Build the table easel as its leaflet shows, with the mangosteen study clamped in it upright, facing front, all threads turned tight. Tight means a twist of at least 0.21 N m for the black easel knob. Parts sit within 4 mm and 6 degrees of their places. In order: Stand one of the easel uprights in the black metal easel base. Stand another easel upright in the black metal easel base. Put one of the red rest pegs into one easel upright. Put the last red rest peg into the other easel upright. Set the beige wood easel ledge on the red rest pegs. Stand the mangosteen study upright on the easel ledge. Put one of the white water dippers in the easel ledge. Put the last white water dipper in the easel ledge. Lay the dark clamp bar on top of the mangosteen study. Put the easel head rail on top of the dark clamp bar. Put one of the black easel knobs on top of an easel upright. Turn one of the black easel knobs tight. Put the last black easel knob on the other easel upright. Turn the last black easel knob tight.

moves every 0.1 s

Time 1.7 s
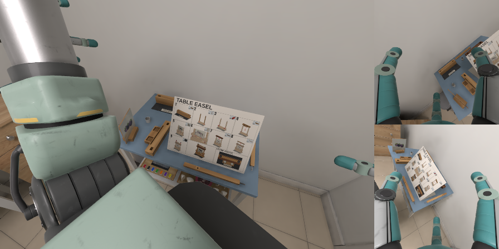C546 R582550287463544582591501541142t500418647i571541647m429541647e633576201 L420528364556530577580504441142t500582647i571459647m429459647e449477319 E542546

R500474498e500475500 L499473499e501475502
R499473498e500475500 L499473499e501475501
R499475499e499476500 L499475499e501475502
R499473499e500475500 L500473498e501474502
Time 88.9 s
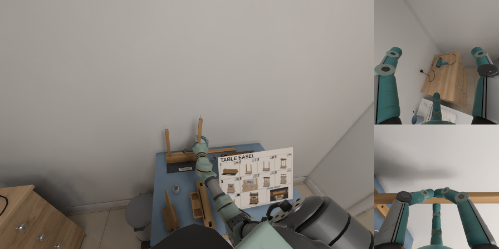C536 R517647415494502600553416505014t500486644i507498642m479511646e547643291 L350533190442530576580504560142t500582647i571459647m429459647e401481204 E468536

Rt499503499m521487488
Rt499503499
Rt499503498
Rt499503498
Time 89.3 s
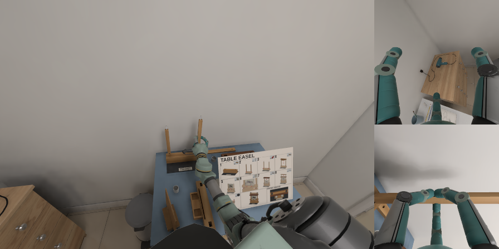C536 R516648415494502600553416505014t500486643i507498642m479512646e547643291 L350533190442530576580504560142t500582647i571459647m429459647e401481204 E468536

Rt499503498
Rt499503499
Rt499503499
Rt499503499
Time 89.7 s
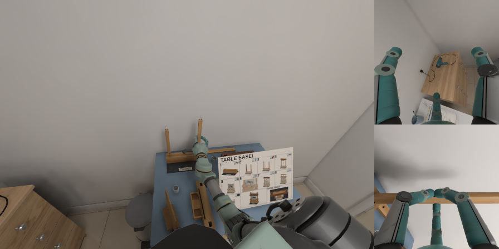C536 R516648415494502600553416505014t500486644i507498642m479512646e547643291 L350533190442530576580504560142t500582647i571459647m429459647e401481204 E468536

Rt499503498
R503499500t499503498
Rt499503498
Rt499503499
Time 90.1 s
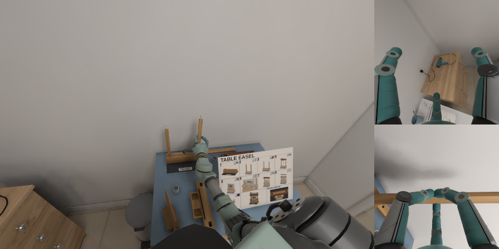C536 R517648415494502600553416505014t500486643i507498642m479512646e547643291 L350533190442530576580504560142t500582647i571459647m429459647e401481204 E468536

Rt499503499
Rt499503499
Rt499503498
Rt499503498
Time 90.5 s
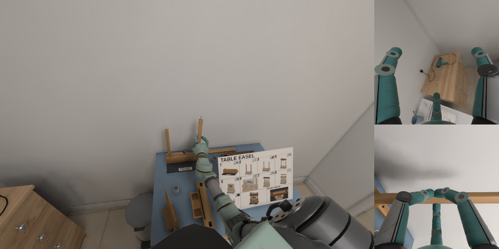C536 R517648415494502600553415505014t500486643i507498642m479512646e547643291 L350533190442530576580504560142t500582647i571459647m429459647e401481204 E468536

R499498499t499503498
R498498499499500499500t499503499
R498499499t499503499
R500500500t499503499
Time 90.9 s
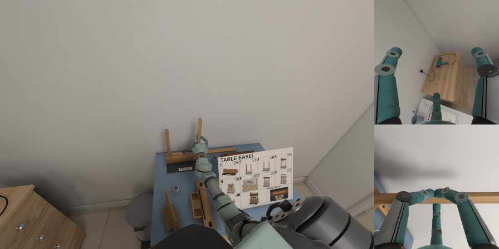C536 R516648415494503600552415506014t500486643i507498642m479512646e547643291 L350533190442530576580504560142t500582647i571459647m429459647e401481204 E468536

R502502500t499503498
R502502501t499503498
R502502501t499503498
Rt499503499
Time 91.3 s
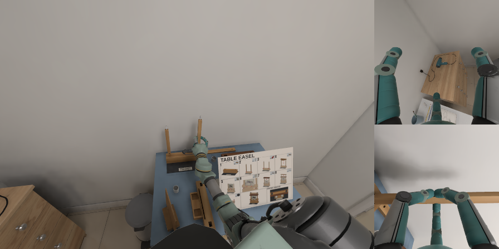C536 R516649415494503600552415506014t500486643i507498642m479512646e546643291 L350533190442530576580504560142t500582647i571459647m429459647e401481204 E468536

R502500500t499503499
R502500500t499503499
Rt499503498
R502500500t499503498
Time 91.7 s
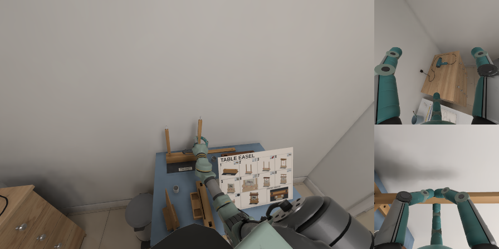C536 R517649415494503600552415506014t500486643i507498642m479512646e546643291 L350533190442530576580504560142t500582647i571459647m429459647e401481204 E468536

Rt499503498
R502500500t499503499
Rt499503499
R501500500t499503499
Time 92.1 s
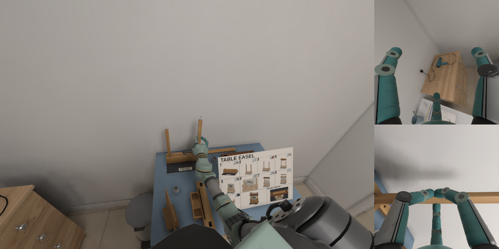C536 R517650416494503600552415506014t500486643i507498642m479512646e546643291 L350533190442530576580504560142t500582647i571459647m429459647e401481204 E468536

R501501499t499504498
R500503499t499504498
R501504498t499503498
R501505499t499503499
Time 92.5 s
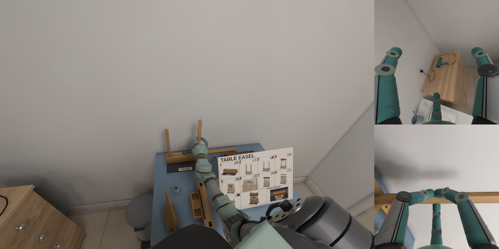C536 R517651415494503600552415506014t500486643i507498642m479512646e545643291 L350533190442530576580504560142t500582647i571459647m429459647e401481204 E468536

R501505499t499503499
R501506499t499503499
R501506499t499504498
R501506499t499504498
